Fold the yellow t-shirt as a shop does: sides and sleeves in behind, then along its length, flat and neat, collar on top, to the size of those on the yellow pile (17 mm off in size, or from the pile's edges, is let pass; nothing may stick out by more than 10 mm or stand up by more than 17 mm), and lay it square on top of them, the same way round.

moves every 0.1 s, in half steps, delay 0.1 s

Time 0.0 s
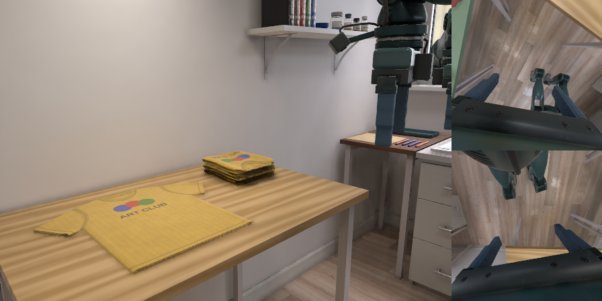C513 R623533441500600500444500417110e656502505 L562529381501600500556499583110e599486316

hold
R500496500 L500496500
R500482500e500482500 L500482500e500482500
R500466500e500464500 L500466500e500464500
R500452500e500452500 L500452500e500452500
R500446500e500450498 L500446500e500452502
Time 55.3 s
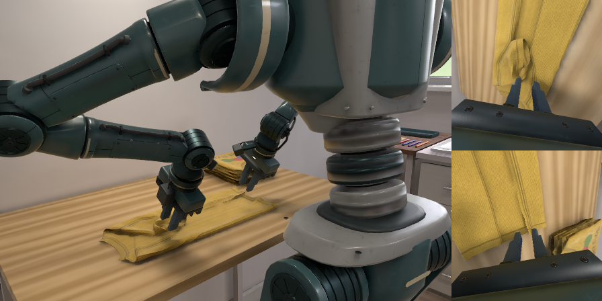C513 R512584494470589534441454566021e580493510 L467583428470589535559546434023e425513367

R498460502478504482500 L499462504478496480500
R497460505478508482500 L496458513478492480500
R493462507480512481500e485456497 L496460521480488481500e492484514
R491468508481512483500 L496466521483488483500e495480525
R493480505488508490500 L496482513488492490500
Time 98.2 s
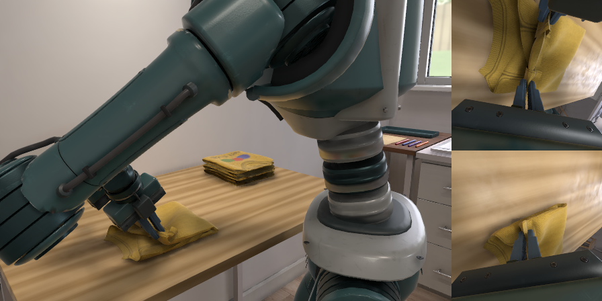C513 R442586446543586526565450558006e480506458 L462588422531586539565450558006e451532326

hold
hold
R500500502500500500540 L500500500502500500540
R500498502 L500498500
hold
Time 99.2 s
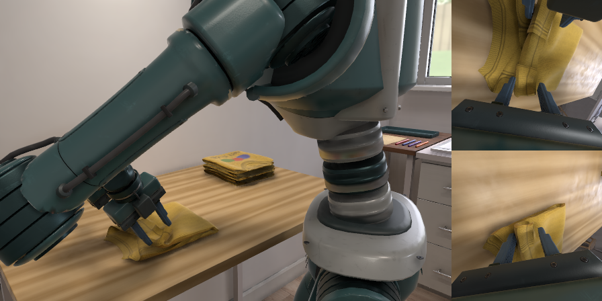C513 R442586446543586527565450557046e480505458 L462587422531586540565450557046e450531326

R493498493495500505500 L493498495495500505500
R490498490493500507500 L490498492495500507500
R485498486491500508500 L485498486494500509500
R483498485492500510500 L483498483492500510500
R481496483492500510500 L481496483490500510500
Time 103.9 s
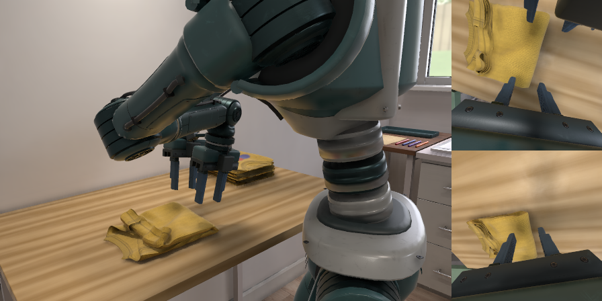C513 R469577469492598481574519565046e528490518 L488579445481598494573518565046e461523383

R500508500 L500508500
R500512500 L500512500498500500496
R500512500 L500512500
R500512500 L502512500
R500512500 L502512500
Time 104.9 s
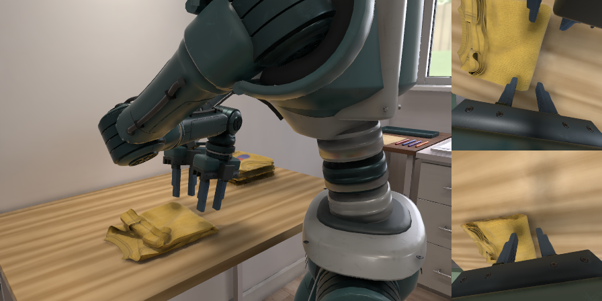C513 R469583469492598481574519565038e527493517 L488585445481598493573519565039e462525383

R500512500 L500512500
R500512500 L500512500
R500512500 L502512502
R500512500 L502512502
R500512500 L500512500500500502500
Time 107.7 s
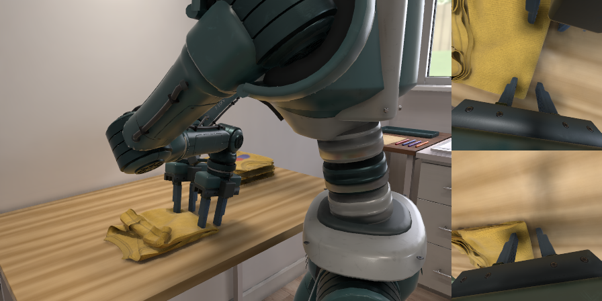C513 R468594469491598481573519565038e524498515 L489595445480598494573519565039e465528383

R500504500
hold
L500504500
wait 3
R500504500500500500497 L498504500500502500497
hold
R498504498500500500497 L498504498500500500497
R500504500
R500504502500500498497 L500504500500500500497
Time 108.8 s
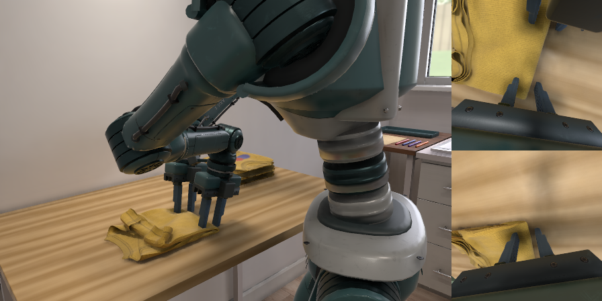C513 R468594468491598481574519565033e524498515 L489595445480598494574519565033e465528383

hold
R502504502500500500497 L500504500500500500497
hold
R502504502500500498497 L500502500500500500497
hold
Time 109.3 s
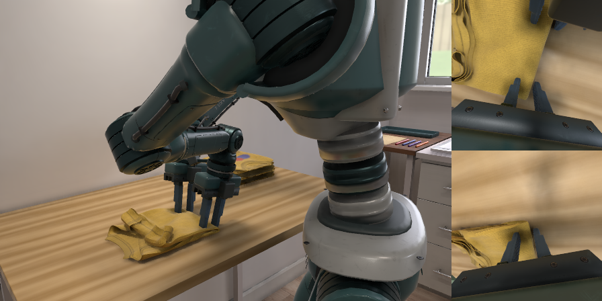C513 R468594468491598481573520565025e524498515 L488595445479598494574520565025e465528383

R502506502502500498497 L500502502500500500497
R502506502502500500500 L500504502
R504506501502500500497 L502504502500500498497
hold
R503506504500500498497 L500506500500500500497
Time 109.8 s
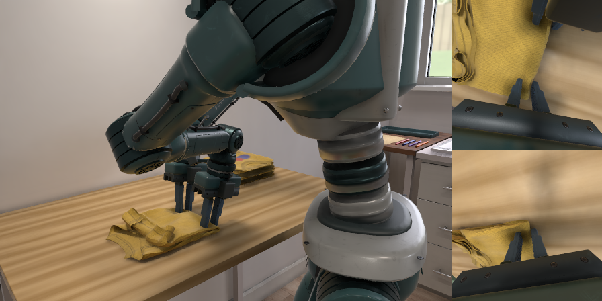C513 R468594468490598481573520565020e524498515 L488595445480598493574520565020e465528383

hold
R502506502500500498497 L500504500500500500497
hold
R504506501502500498497
L500506500502500498497
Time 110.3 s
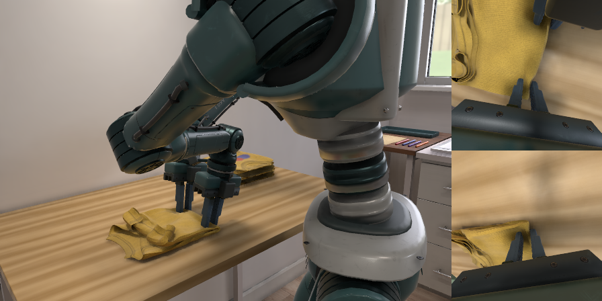C513 R468593468491598481573520565014e524498515 L488595445479598493574520565016e465528383

R502508502
R502506502500500498497
L500504500
hold
L500506500
L500506500500500500497
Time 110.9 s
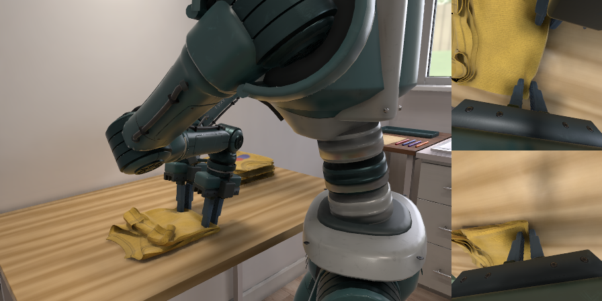C513 R468593468491598481573520565013e524498515 L488595445479598494574519565014e465528383

L500504500500500500508
L500506500500500500508
hold
hold
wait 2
R502506502502500500496 L498504498500500498504
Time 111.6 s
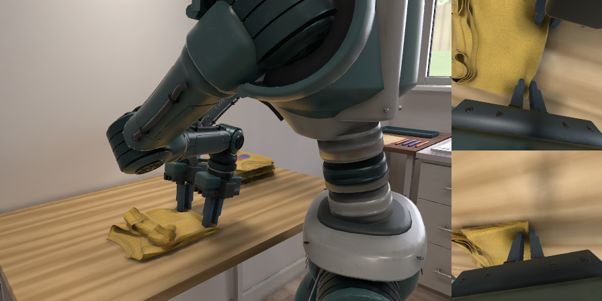C513 R468593468491598481573520565013e524498515 L489595445479598494574520565012e465528383

hold
R502506502500500498497 L498508498500498500504
hold
R502508502500500498497 L498508500500500500504
hold
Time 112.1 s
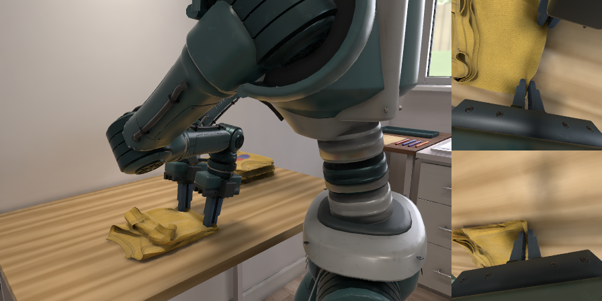C513 R468593468491598481573520565005e524498515 L489594445479598494573520565007e465528383

hold
hold
R502504502 L498504500
R502498502502500498504 L498498498500500498500
R500492502 L498490498
R500484500501500496500 L498484498500500498504
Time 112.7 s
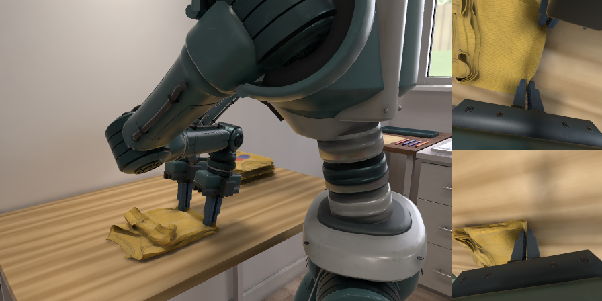C513 R468592468491598481573519565004e524497515 L488593445480598494574519565006e464528383

R498474498 L495474497502500498500
R493468495504500497500 L493466495
R491462494504500497500 L493460493504500497500
R490458490504500497504 L492460491
R488456490504500497500 L490458490502500498500
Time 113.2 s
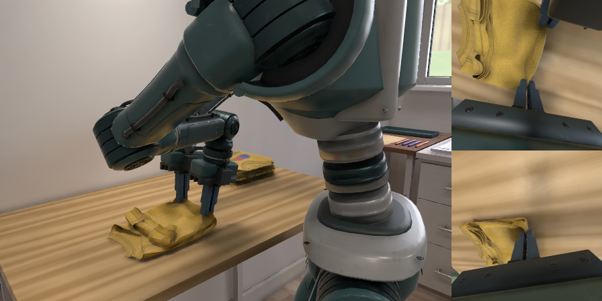C513 R467583467494598483574516566003e523493515 L487585443482598496574516565006e460525380

R488456490503500495500 L488456488502500498500
R486456488 L486454488503500495500
R483454487504500497500e482474493 L485454486e475478484
R481452485503500495500e476470490 L483452485503500495500
R478450482503500495500 L478450482503500495500
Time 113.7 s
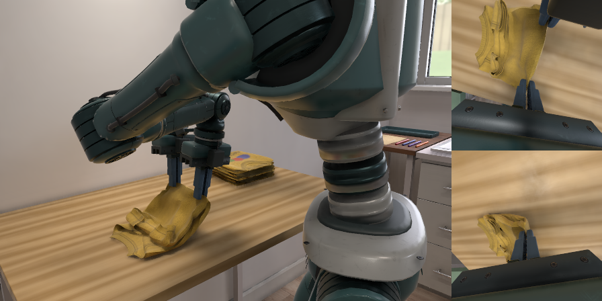C513 R463571464497599486574512566003e519487514 L483572440485599498574512566006e454520376

R474450478503500495500 L473448476503500495500e468472471
R471448477505502495500 L471448475503500495500e462454470
R469448475505502495500 L471448473503500495500e464454468
R469450473 L471448473503502495500e467462463
R469452473504500497500 L471450473e469456467
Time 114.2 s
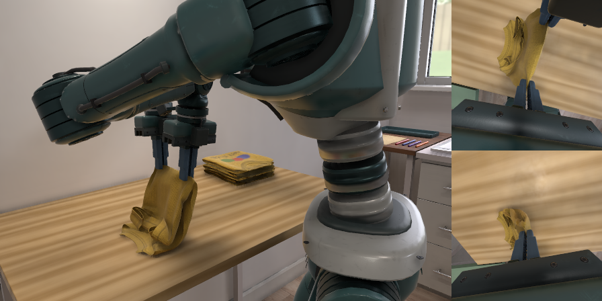C513 R455557457501599489575507565003e511480509 L476559434489599502575507566005e445511367

R471452477504502497500 L471452473502502498500e471452467
R474454478504504497500 L473454475502502498500e478460469
R478458480502506498500 L473456476502504498500
R480460481502508498500 L473458476500508498500
R481460485502512500500 L473460475500512498500
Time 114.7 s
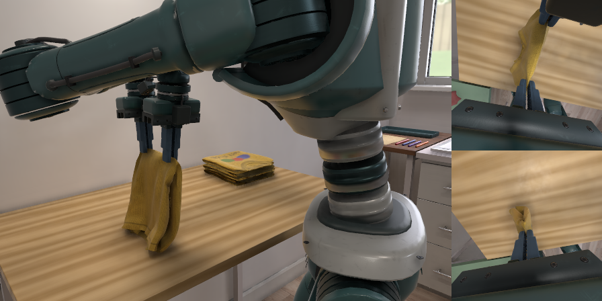C513 R449546451503600491578503562003e504475503 L468547427491600504578504563005e439502359

R483460487500516500500 L471460475500516498500e483460462
R487462486500518500500 L471462475500520498500e482450459
R490466488502520500500 L471466475500520500504e487460462
R492470489502522500500 L473470476500522500500
R494472491500524500500 L474472478498522500500
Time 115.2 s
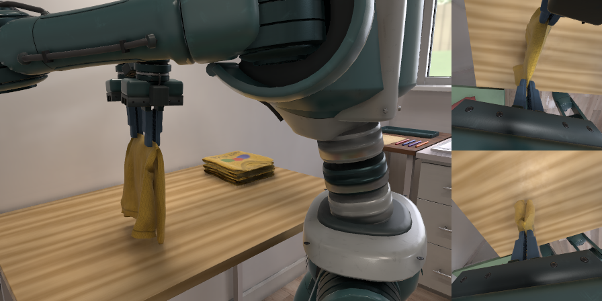C513 R446536448502600492587503549003e502470500 L461537421493600506587503549005e435493349

R497474492500524500500 L476474482498524500500
R499476494500526500500 L476476482498526500500
R501478496500528500500 L474476482500528500500
R505480495500530500500 L473478485500530500500
R507480495500532500500 L473480487498532498500
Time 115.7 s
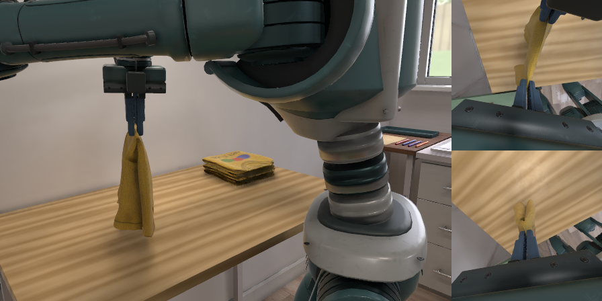C513 R446530446499600491596503526003e503466499 L454531416495600508596503526005e435490342

R509482494502532500500 L475482486498532500500
R509484496502530500500 L477484488500530500500
R509486494500528500500 L478486490500530500500
R509488494500528500500 L478488492498528500500
R509490494500528500500 L480490493498528500500
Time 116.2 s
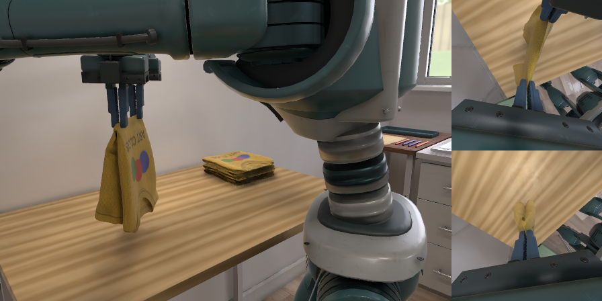C513 R448526444497600492600503499003e505463500 L448527414497600509600503499005e434488337

R509490496500528500500 L481490495498526500500
R511490494502526500500 L481490495500526500500
R511490494502526500500 L481490495500526500500
R509492494500524500500 L483492497500524500500
R509494494500522500500 L486492499498522500500
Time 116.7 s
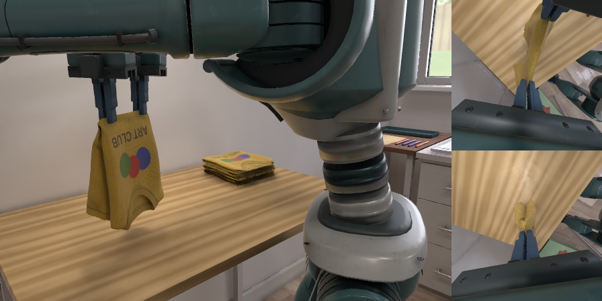C513 R451523443495600493597503476003e506460500 L443525413499600509597503476005e435488335

R509496496500518498500e501484494 L490494500498518500500
R508498497502514498500e501486496 L492496499498514500500
R506498497502510500500 L494500499500512500500
R504500499500508500500 L496500501500508500500
R502500502500504500500
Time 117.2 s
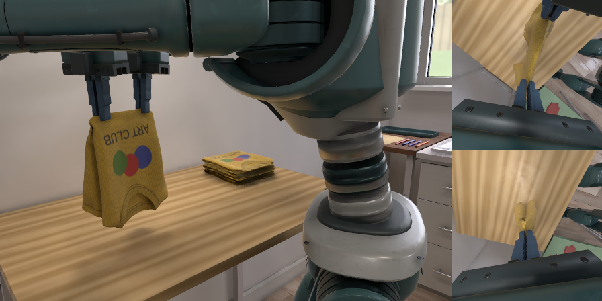C513 R452522441494600494593503464003e507457499 L441524413501600509593503464005e435487335

R502500502
L500500498
hold
hold
hold
hold
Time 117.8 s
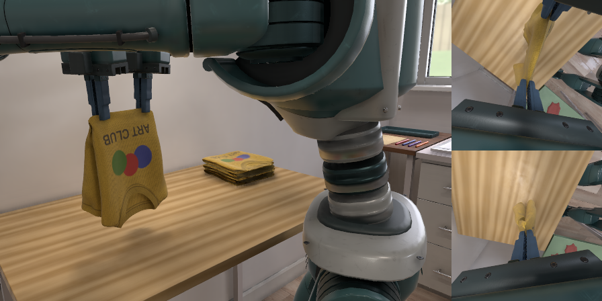C513 R452522441494600493593503463003e507457499 L441524413500600509593503464005e435487335

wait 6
R503500506 L505502503
R506500511500496500500 L512502510498498502500
R511500516500492500500 L522500518498494502500
R516500521500490500500 L529498523500490502500
R517498525500488500500 L531500527500488500500
R519498527500486500500 L534500528500488500500
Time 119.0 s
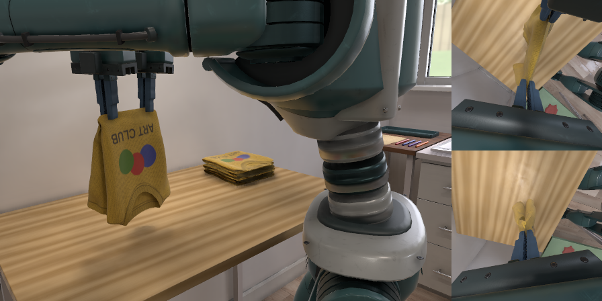C513 R455522445494600493595503468003e511458503 L446524417499600509595504468005e434487341

R520498529500486500500 L534500528500488500500e500492533
R520500531500488500500 L533498526500488500500e502492530
R520500529500488500500 L531498525500488500500e504492530
R517500525502488500500 L529500523500488500500
R512498520502490500500 L522500518502490500500
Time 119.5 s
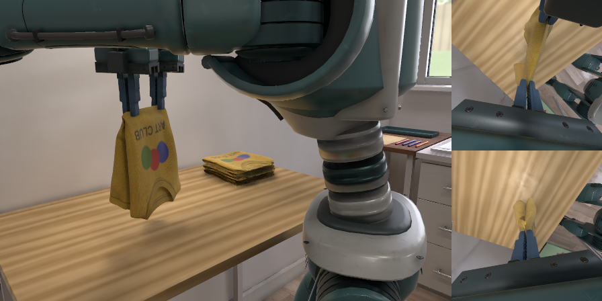C513 R460522453495600492598504479003e518460508 L454523424498600508598504479005e435485350

R508498513500494498500 L515500514502494500500
hold
R500500502500500500500
L500500500
hold
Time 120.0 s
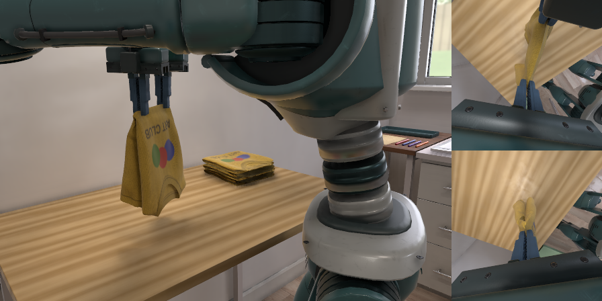C513 R461522455496600492599503483003e520460509 L457523426498600509598504483005e436485351

hold
B500499499
B500496492
B501490480
B501484466
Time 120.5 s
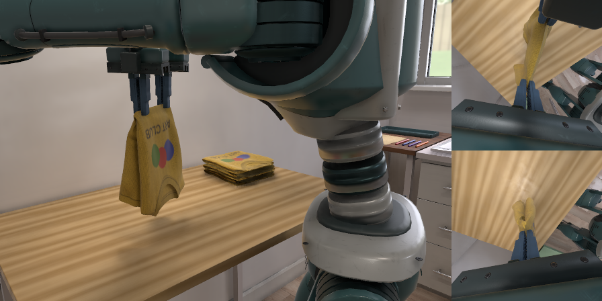C513 R463522457495600493598503482003e523460511 L457523428498600509598504481005e435485356

B501478454
R503500504 B501473443
B501469434
B501466427
B500464423
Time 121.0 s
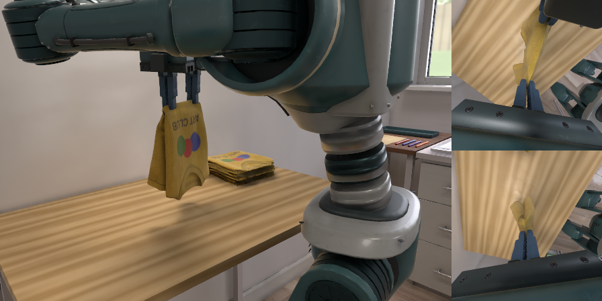C513 R483522484494600494593503463003e555460526 L472524457500600509593504463005e437485393

B500463421
B500463421
B501464423
B501466427
B501470433
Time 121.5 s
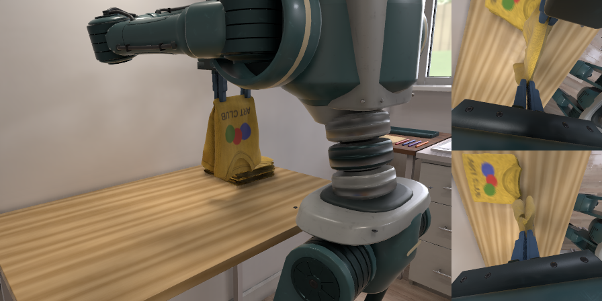C513 R521522515492600495579503439003e602460535 L503524492502600509579504438005e451485440

B501474442
B501478453
B501483465
B500490478
B500496491
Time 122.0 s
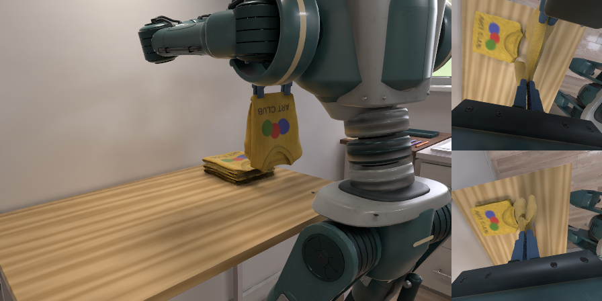C513 R548522528491600497567503426003e628460534 L526524509504600508566504425005e464485464

hold
hold
hold
hold
hold
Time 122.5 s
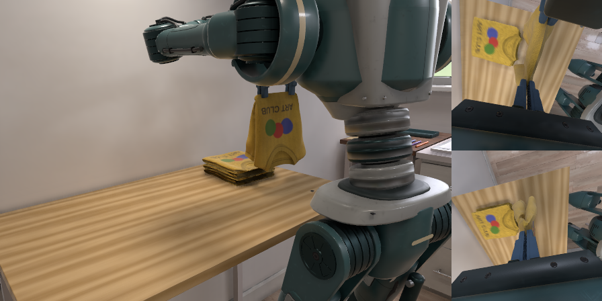C513 R549522528492600497566503425003e628460534 L527523509504600508566504425005e464485464

hold
hold
hold
hold
hold
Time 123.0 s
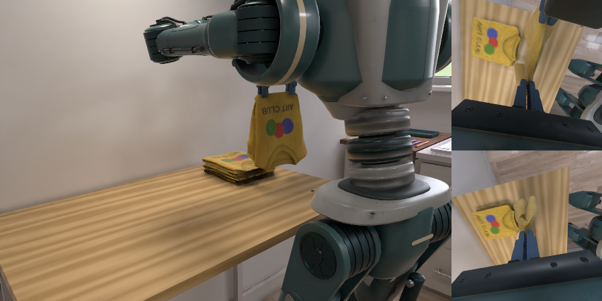C513 R549522528492600497566503425003e628460534 L527523509504600508566504425005e464485464

hold
hold
hold
hold
hold
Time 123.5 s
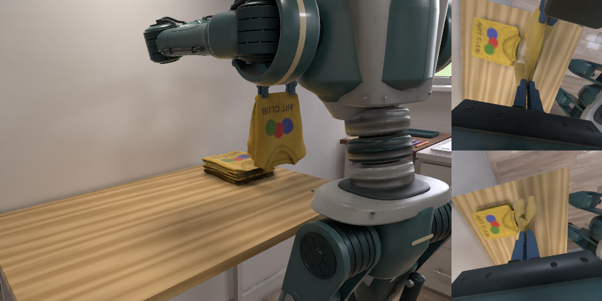C513 R549522528492600497566503425003e628460534 L527523509504600508566504425005e464485464

hold
hold
hold
hold
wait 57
R500506500 L500506500
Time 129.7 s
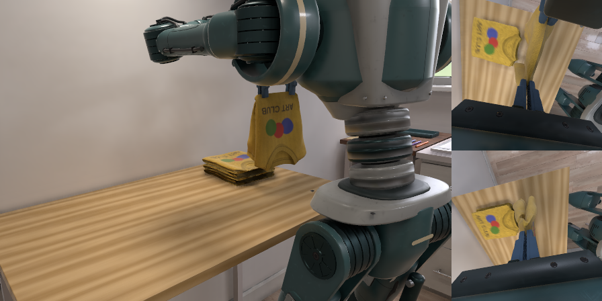C513 R549522528492600497566503425003e628460534 L527523509504600508566504425005e464485464

R500520500e500518500 L500520500e500518500
R500536500e500536500 L500536500e500536500
R500548500e500548500 L500548500e500548500
R500552500e500548500 L500552500e500550500
R500550500e500548500 L500550500e500548500
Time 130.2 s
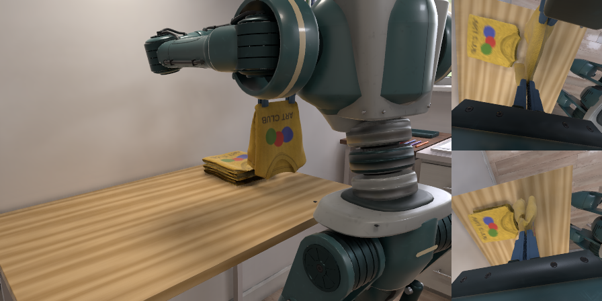C513 R549532528492600497566503425003e628469534 L527533509504600508566504425005e464494464

R500538500e500544500 L500538500e500542500
R500522500e502528500 L500520500e500526500
hold
L500500500
hold
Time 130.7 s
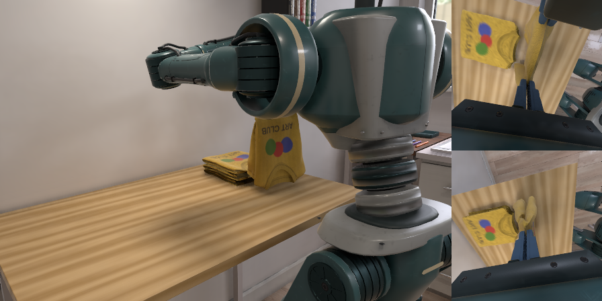C513 R549537528492600497566503425003e628475534 L527538509504600509566504425005e464500464

hold
R500500500
hold
R498500502
R497502505 L496502503
R494504509500500502500 L491502508
R488506514 L486504515
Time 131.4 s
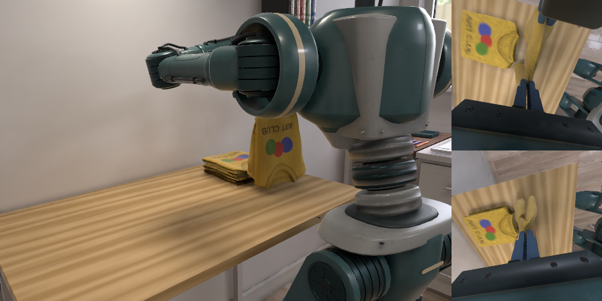C513 R549537529492600497566503425003e628475534 L527539509504600508566504425005e464500464

R483506519 L483506519
R480508522 L480510522
R476510527 L476512525502498502500
R475514529502500502500 L475514529
R473516531 L473514531
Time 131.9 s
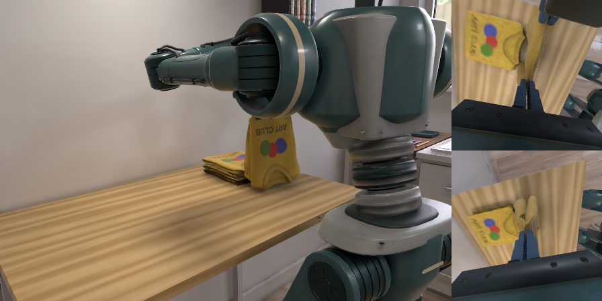C513 R544539535491600497566504425003e623477536 L522541515503600509567505425005e463501463

R473516529502500502500 L473516531
R473518529 L473516529502502502500
R473518529502500502500 L473518529
R473520531 L473518529502500502500
R475522529502500502500 L475520529
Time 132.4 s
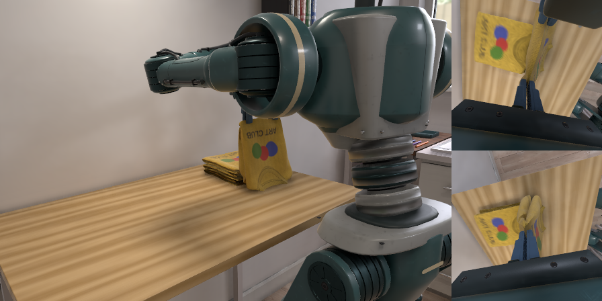C513 R537544542490599498566506425003e616480537 L515545523503599510566506425005e463504463

R475522529502500502500 L475522529502500502500
R475522529502500502500 L475524529
R475522529505500503500 L475522529503500504500
R475524529505500505500 L475522529505500505500
R477524529505500505500 L475522529507500505500
